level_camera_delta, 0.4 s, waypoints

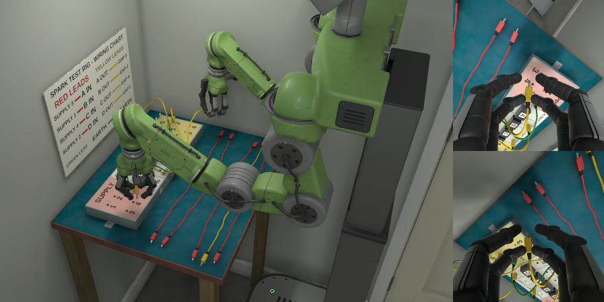R -34 960 1362, -11 99 1, 53 7 -85, 19, tips 18 -18 147, 18 18 147, -18 12 144, -18 -11 144. L -235 959 970, -6 100 8, -98 -5 -20, 20, tips 18 18 146, 18 -18 147, -18 -11 144, -18 12 145. Base. Camera 1092, 1 64 77, 100 -2 0

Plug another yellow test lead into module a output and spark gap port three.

R464502495485522521500t500500500i500500500m500486493r500515493 L471504586528524495501t500500500i500501500m500514493r500485493 B500500500
